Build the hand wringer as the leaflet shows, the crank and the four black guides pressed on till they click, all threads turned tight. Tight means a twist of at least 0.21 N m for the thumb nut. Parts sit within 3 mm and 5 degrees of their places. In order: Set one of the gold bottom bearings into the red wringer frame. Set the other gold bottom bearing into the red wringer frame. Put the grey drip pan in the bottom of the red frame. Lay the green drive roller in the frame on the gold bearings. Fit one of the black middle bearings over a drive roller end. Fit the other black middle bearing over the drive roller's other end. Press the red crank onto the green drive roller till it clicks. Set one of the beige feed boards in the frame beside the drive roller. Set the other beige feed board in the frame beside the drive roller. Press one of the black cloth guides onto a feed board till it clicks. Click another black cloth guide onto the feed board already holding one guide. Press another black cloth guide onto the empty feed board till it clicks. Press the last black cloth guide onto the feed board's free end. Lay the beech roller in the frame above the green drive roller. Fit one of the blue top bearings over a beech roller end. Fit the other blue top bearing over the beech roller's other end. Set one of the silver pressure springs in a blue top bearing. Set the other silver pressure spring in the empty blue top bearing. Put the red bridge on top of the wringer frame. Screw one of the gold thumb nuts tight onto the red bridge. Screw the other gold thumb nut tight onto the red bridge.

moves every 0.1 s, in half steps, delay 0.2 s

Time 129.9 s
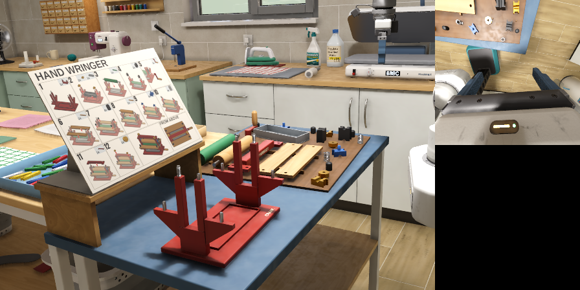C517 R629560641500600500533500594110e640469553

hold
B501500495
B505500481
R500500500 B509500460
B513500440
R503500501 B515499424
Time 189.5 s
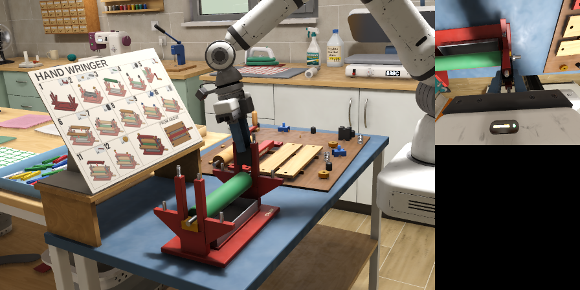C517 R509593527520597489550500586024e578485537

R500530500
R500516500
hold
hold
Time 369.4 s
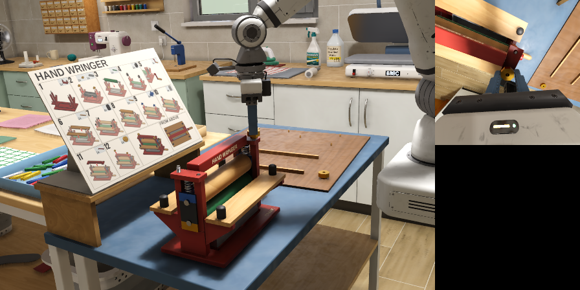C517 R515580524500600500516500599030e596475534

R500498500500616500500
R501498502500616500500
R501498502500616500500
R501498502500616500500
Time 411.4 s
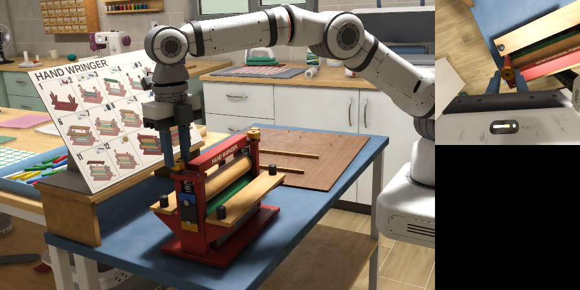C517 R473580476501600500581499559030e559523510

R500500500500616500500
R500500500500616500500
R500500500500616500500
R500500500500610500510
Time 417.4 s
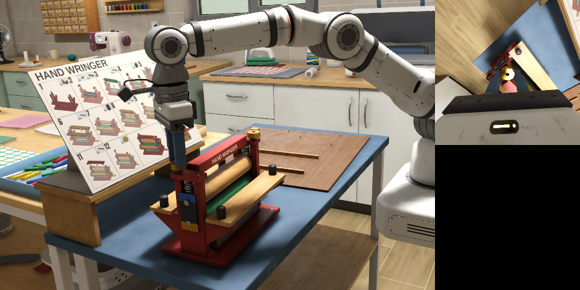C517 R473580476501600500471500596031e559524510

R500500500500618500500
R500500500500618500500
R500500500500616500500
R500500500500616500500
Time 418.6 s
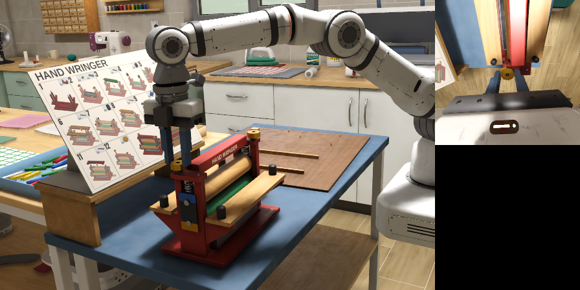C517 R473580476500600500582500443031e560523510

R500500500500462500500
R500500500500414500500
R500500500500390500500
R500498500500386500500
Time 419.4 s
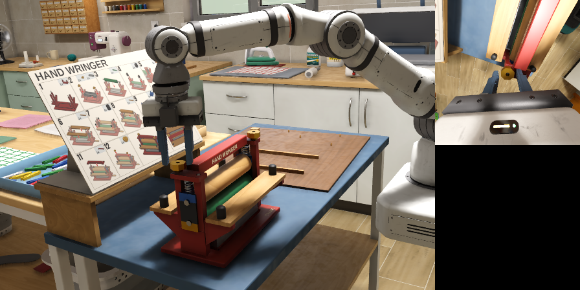C517 R473580476500600500600500498039e560523510

R500500500500384500500
R500500500500386500500
R500498500500386500500
R500498500500384500500
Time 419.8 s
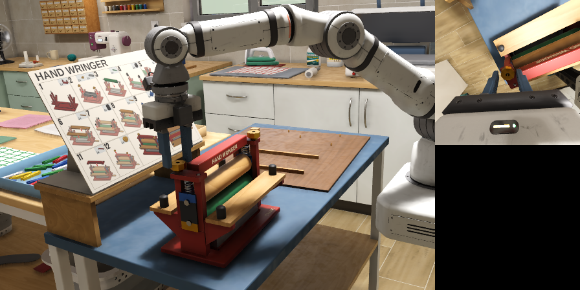C517 R473581476501600500570500572039e559523510

R500500500500384500500
R502500499500384500500
R502500499500384500500
R502498499500384500500
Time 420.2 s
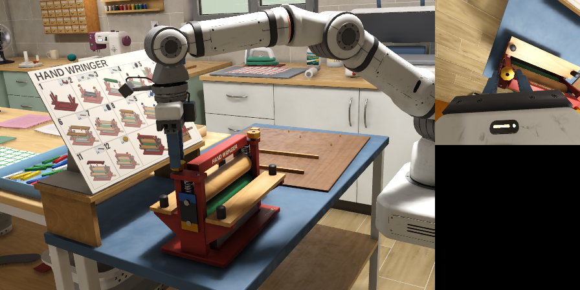C517 R473580476501600500496500600039e559523510

R500500500500384500500
R500500500500384500500
R500500500500386500500
R500498500500386500500
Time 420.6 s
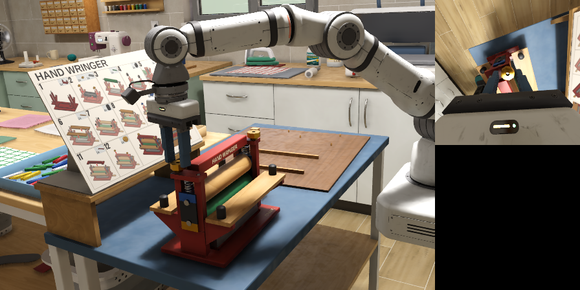C517 R473580476501600500424501565039e559523510

R500500500500384500500
R502500499500384500500
R503500501498384501500
R501498502498384501500
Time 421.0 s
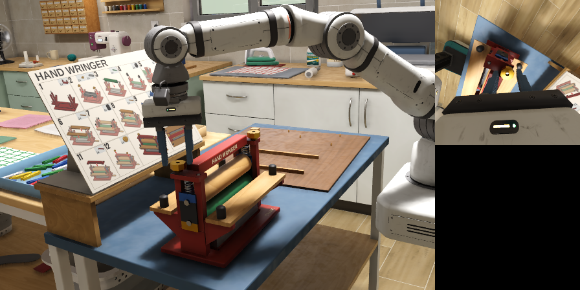C517 R473580476501600500401501489039e559524510

R501498502500384500500
R500500500500384500500
R500500500500386500500
R501498502500392500493
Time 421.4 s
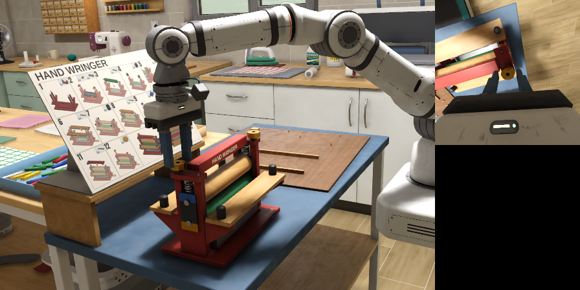C517 R473580476500600500440500420039e560523510

R500498500500426500500
R500500500500464500500
R500500500498490501493
hold
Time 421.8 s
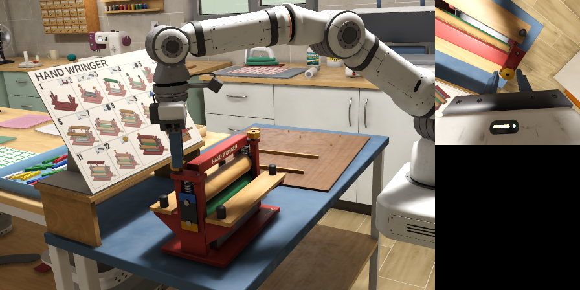C517 R473580476501600500507500400034e560523510

R500500500500500500500
R500500500500500500493
R500500500500500500504
hold
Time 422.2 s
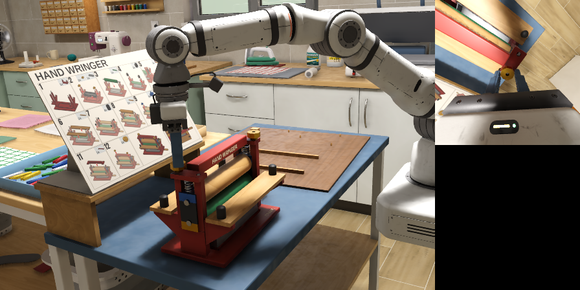C517 R473580476500600500511500401031e560523510

hold
R500500500500546500500
R500502500500592500500
R500502500500614500500
R500502500500614500500
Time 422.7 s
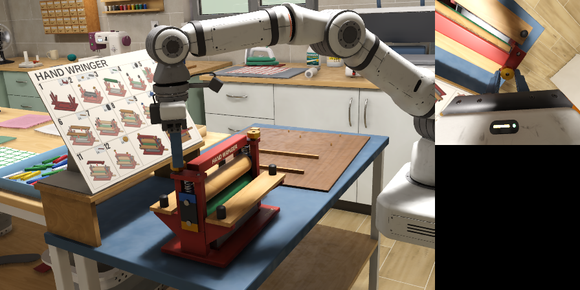C517 R473580476500600500501500400031e560523510

R500502500500616500500
R500502500500616500500
R500502500500616500500
R500502500500616500500
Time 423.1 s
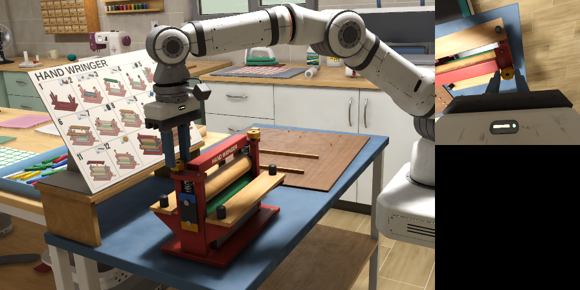C517 R473580476500600500428500430031e560523510

R500502500500616500500
R500502500500616500500
R500502500500616500500
R500502500500616500500
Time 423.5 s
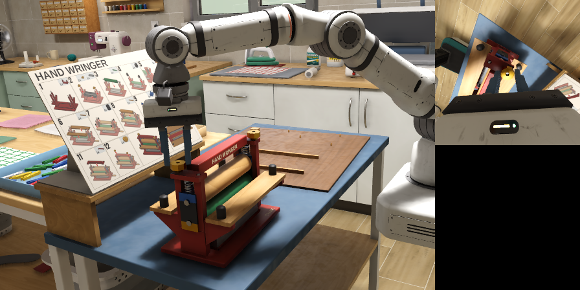C517 R473580476500600500400500505031e560523510

R500502500500616500500
R500502500500616500500
R500502500500616500500
R500502500500618500500
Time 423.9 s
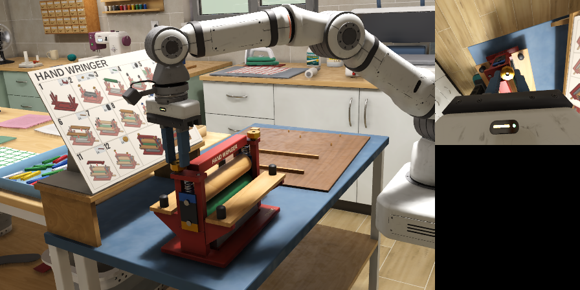C517 R473580476500600500435500576031e559523510

R500502500500618500500
R500502500500616500500
R500502500500616500500
R500502500500616500500
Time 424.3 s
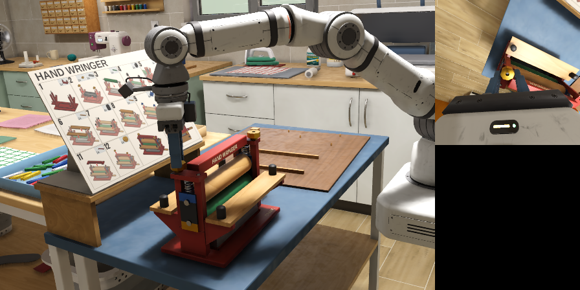C517 R473580476501600500513500599031e559523510

R500502500500616500500
R500502500500616500500
R500502500500616500500
R500502500500616500500
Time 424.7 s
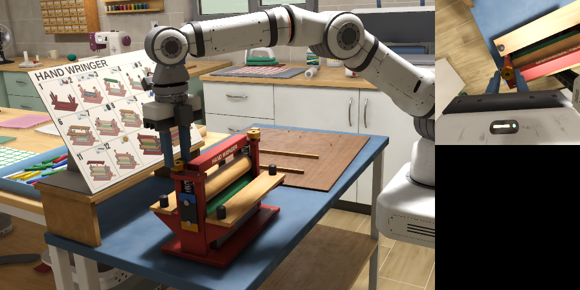C517 R473580476501600500581499559031e559523510

R500502500500616500500
R500502500500616500500
R500502500500616500500
R500502500500608500510
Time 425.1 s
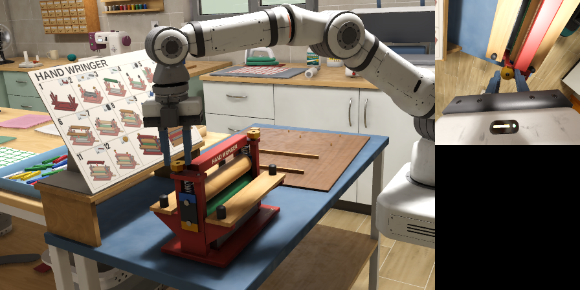C517 R473581476501600500598499481031e560523510

R500502500500572500508
R500502500500526500500
R500502500500464500500
R500498500500418500500
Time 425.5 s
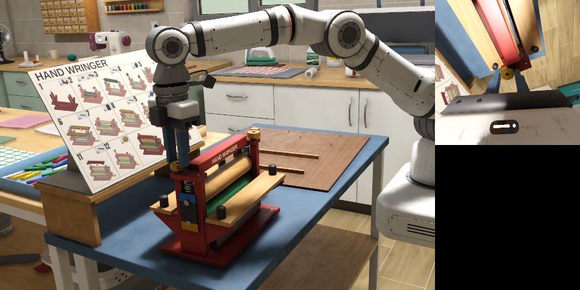C517 R473581476500600500562499422031e560523510

R500498500500394500500
R500498500500388500500
R500500500500388500500
R500500500500388500500
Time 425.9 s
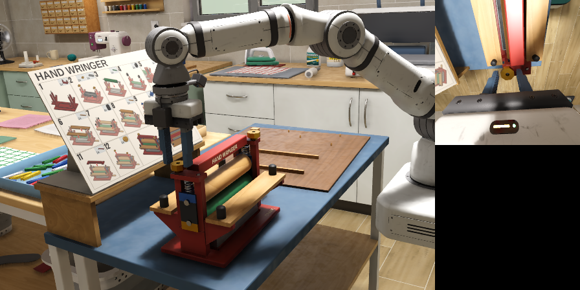C517 R473581476501600500590499456039e560523510

R500500500500390500500
R500500500500390500500
R500498500500388500500
R500498500500388500500
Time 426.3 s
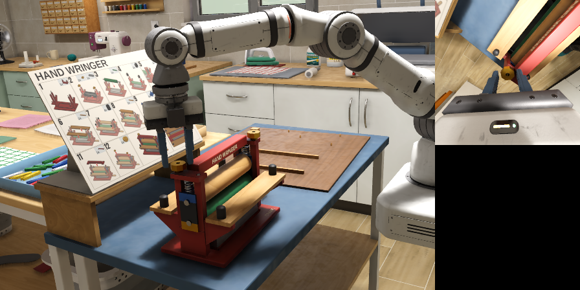C517 R473581476501600500594499533039e559523510

R500500500500390500500
R500500500500390500500
R500500500500388500500
R500500500500388500500
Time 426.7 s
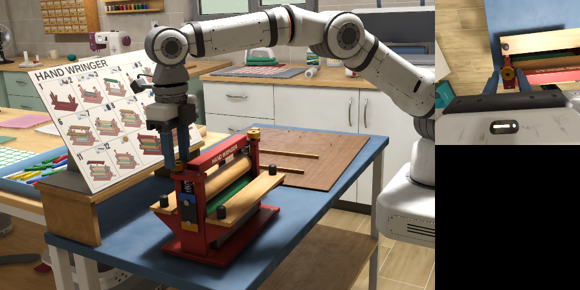C517 R473581476500600500543500590039e559523510

R502500499500388500500
R502500499500390500500
R502498499500390500500
R500500500500388500500
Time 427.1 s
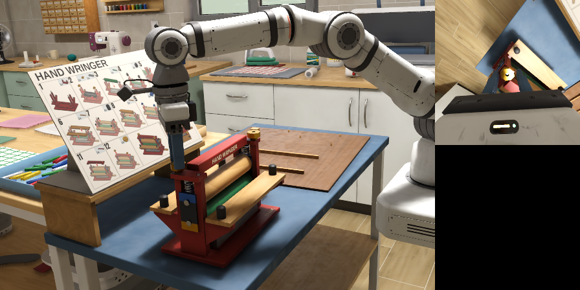C517 R473581476500600500466500594039e560523510

R500500500500388500500
R500500500500390500500
R500498500500390500500
R500500500500388500500
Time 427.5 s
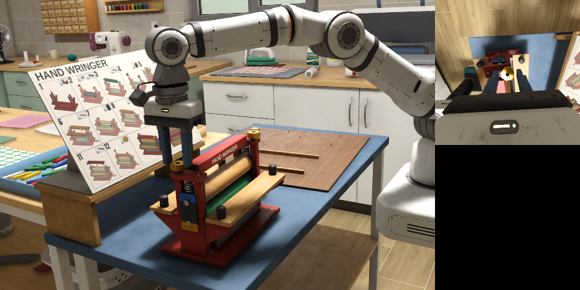C517 R473581476500600500410500543039e560523510

R503500501501388502500
R503500501501388502500
R502498499500390500500
R498500501500390500500
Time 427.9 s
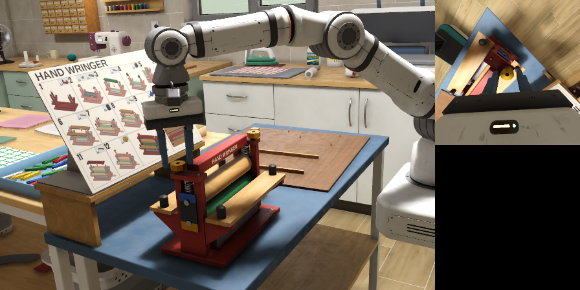C517 R473581476500600500406500466039e560523510

R498500501500390500500
R501498502500394500493
R500498500500428500500
R500500500500466500500
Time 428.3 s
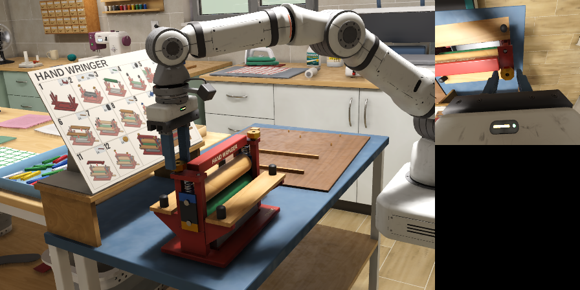C517 R473581476500600500457500410039e560523510

R500500500500490500493
hold
R500500500500500500493
hold
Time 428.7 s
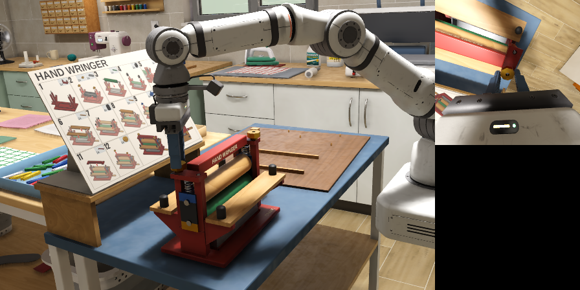C517 R473581476500600500490500401031e560523510

hold
hold
R500500500500540500500
R500498500500580500500
R500498500500600500500
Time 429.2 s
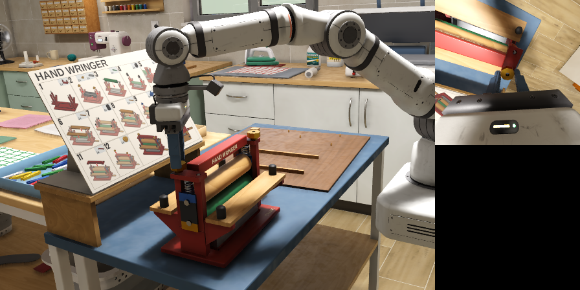C517 R473581476500600500488500401030e560523510

R500498500500600500500
R500498500500600500500
R500498500500600500500
R500498500500602500500
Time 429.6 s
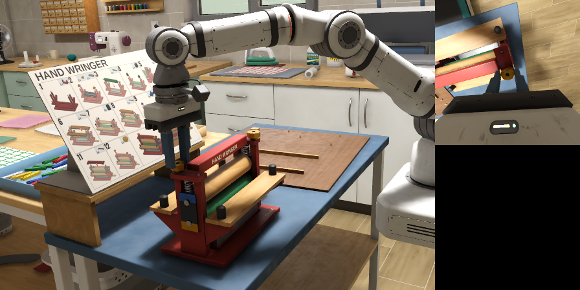C517 R473581476500600500428500431030e560523510

R500498500500602500500
R500498500500600500500
R500498500500600500500
R500498500500602500500
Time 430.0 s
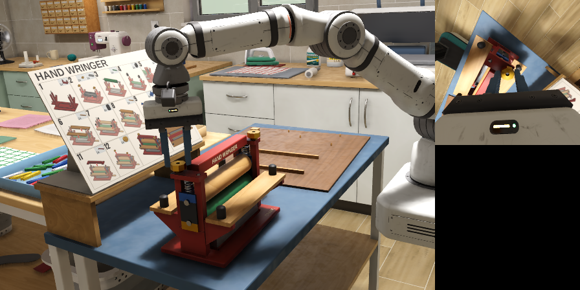C517 R473581476500600500400500495030e560523510

R500498500500598500500
R500498500500578500500
R500498500500558500500
R500498500500546500500
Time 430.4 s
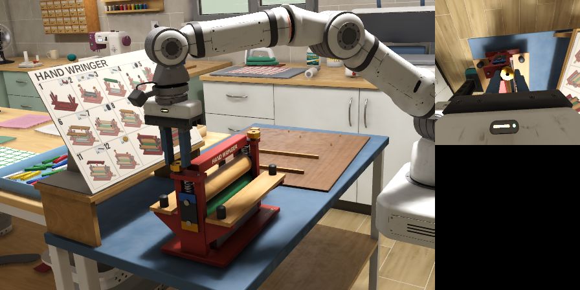C517 R473581476501600500420500560030e560523510

R500498500500544500500
R500498500500542500500
R500498500500542500500
R500498500500544500500
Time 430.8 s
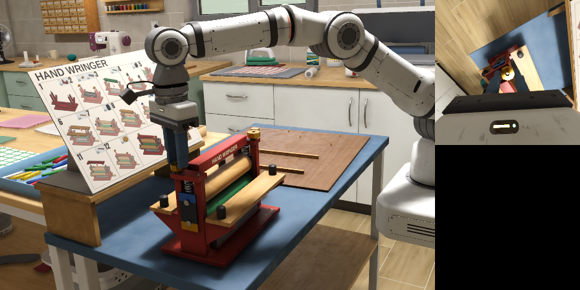C517 R473581476501600500445500583030e559523510

R500498500500544500500
R500498500500544500500
R500500500500500500500
hold
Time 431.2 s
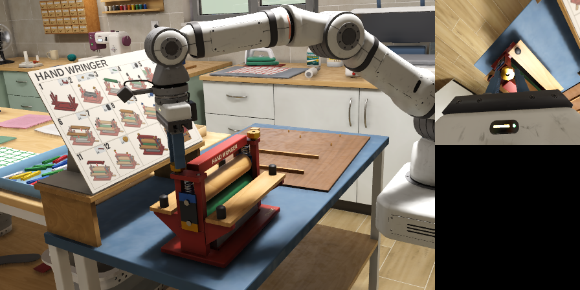C517 R473581476501600500472500596030e559523510

hold
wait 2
R500500500500502500500
R500500500500518500500
R500500500500534500500
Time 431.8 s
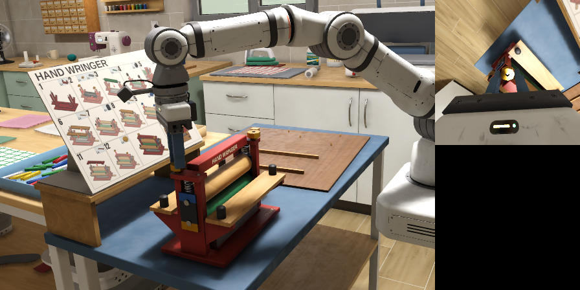C517 R473581476501600500469500595030e559523510

R502500499500528500500
R502500499500514500500
hold
hold
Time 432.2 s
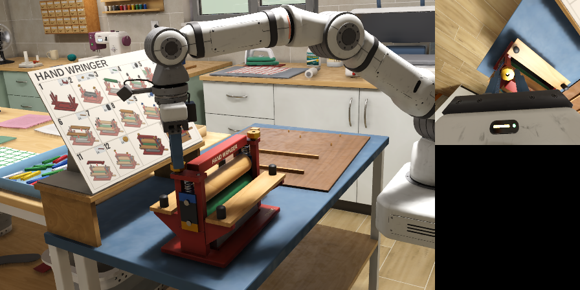C517 R473581476501600500483500599031e559523510

R500500500500504500510
R500500500500504500509
hold
hold
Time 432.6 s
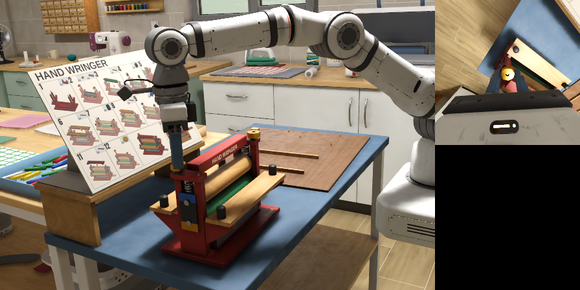C517 R473581476501600500484500599033e559523510

R500498500500500500500
hold
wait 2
R503478501
R508452502500498500521
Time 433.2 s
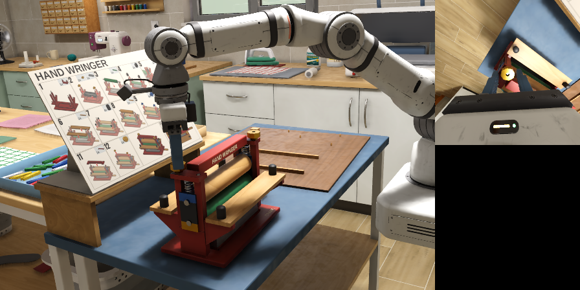C517 R473581476501600500485500599039e559523510

R524430508
R545424514
R565426519
R579434522
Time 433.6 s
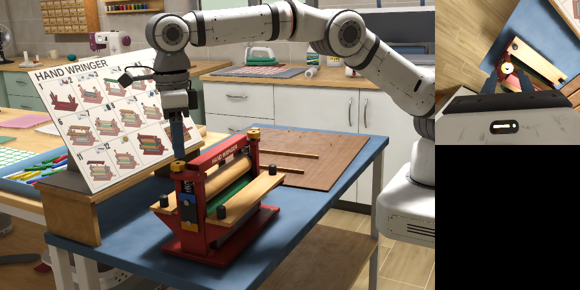C517 R474573476501600500484500599050e561521510

R586444525
R588450528
R587456527
R583462525
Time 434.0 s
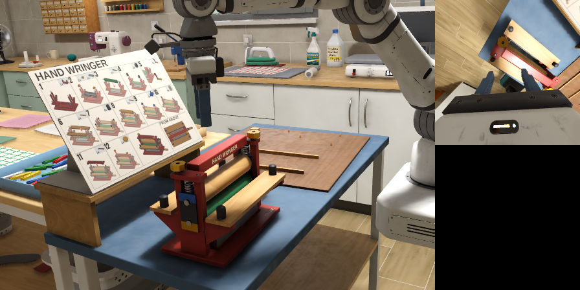C517 R489559481500600500484500599060e576505515

R565482519
R545502514
R520508506
hold
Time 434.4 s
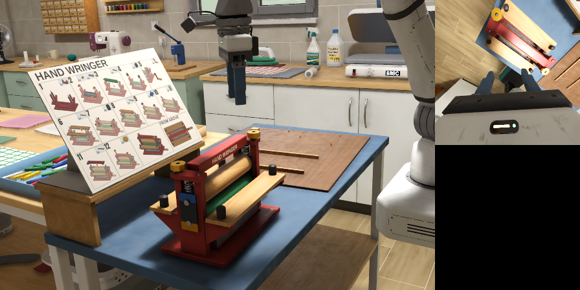C517 R506552486500600500484500599060e592493522

R500500500
hold
hold
hold
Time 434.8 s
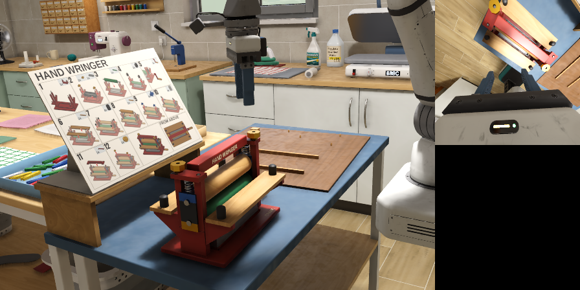C517 R508553487500600500484500599060e595492522

hold
hold
hold
hold
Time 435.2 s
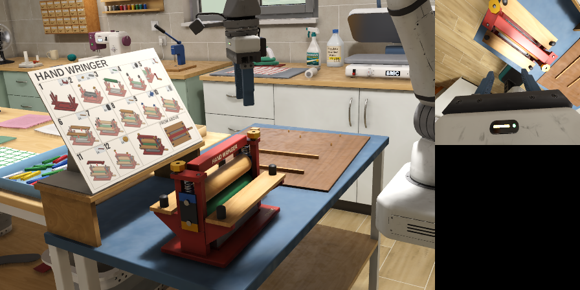C517 R508553487501600500484500599060e595492522

hold
hold
hold
hold
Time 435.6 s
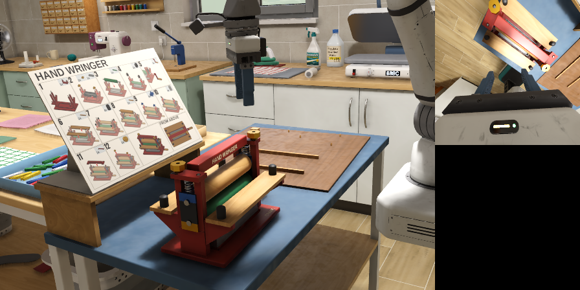C517 R508553487501600500484500599060e595492522

done
